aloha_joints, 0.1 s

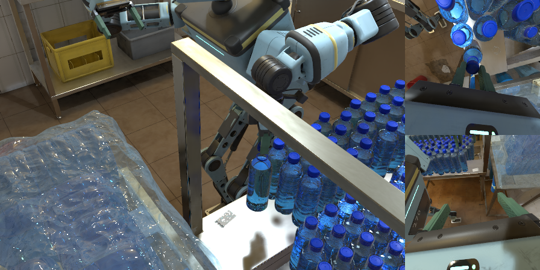R joints 109 32 -35 104 -66 89 -21, 438 -71 366, -5 81 -59, 99 13 9, 110. L joints 46 136 -18 117 -48 76 155, 326 476 237, 1 0 -100, 53 85 1, 29. Torso joints 397. Camera 887 1053 949, -41 -64 -65, -83 55 -1
[0.795, 2.376, -0.320, 2.046, -0.842, 1.323, 2.701, 0.26, 1.903, 0.551, -0.612, 1.813, -1.157, 1.548, -0.361, 1.00, 0.397]

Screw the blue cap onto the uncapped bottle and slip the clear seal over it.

[0.788, 2.368, -0.335, 2.060, -0.858, 1.298, 2.707, 0.22, 1.903, 0.551, -0.612, 1.813, -1.157, 1.548, -0.361, 1.00, 0.397]
